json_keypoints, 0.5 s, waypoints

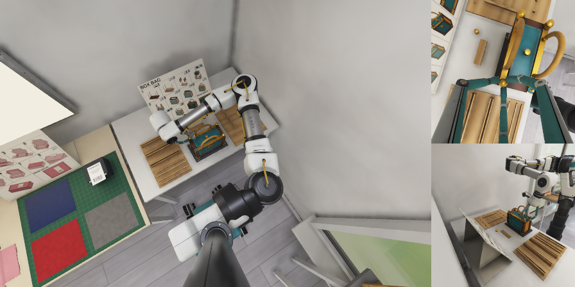R 460 -107 150, -1 -31 -95, -97 23 -7, 16, tips 0 -15 199, 13 6 199, -11 8 199. Base. Camera 32 -34 1117, 31 -18 -93, -50 -87 0
{"arm": {"points": [460.8, -69.6, 264.4, 477.5, -110.8, 151.5, 442.8, -102.7, 149.1], "thumb": [0.0, -14.8, 199.4], "index": [12.8, 5.7, 198.8], "middle": [-11.4, 8.0, 199.1]}, "base": [0.0, 0.0, 0.000]}

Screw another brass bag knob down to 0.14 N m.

{"arm": {"points": [460.1, -70.2, 263.3, 461.6, -116.5, 152.1, 458.5, -97.2, 145.9], "thumb": [0.0, -8.8, 197.4], "index": [5.5, 2.8, 196.8], "middle": [-6.4, 0.0, 197.1]}, "base": [-0.1, 0.0, 0.000]}
